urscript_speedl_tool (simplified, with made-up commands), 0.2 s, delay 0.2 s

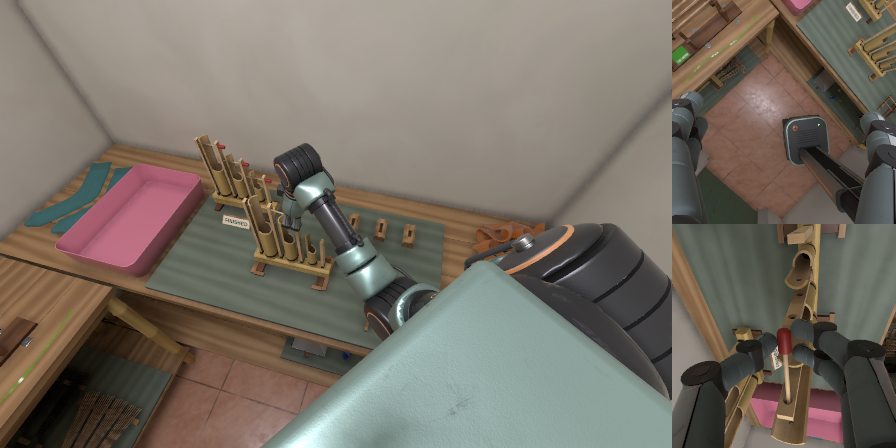R -100 596 493, -13 95 27, -30 23 -93, 12, tips 0 -15 146, 12 14 147, -12 14 147. L -519 157 -55, -9 90 43, 87 -14 47, 126, tips 0 75 145, 12 -74 147, -12 -74 147. Base. Head -38 52. Camera 877, 0 78 62, 100 0 0

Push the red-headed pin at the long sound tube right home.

right: speedl(in_tool([0.000, 0.000, 0.000, 0.00, 0.00, 0.00]), a=5)
right: rq_move(255)
right: set_thumb([0.000, -0.007, -0.007])
right: set_index([0.000, 0.003, -0.006])
right: set_middle([0.000, 0.006, -0.003])
left: speedl(in_tool([0.000, 0.000, 0.000, 0.00, 0.00, 0.00]), a=5)
left: rq_move(0)
left: set_thumb([0.000, 0.000, 0.000])
left: set_index([0.000, 0.000, 0.000])
left: set_middle([0.000, 0.000, 0.000])
set_base([0.000, 0.000, 0.00])
set_head([0.00, 0.00])
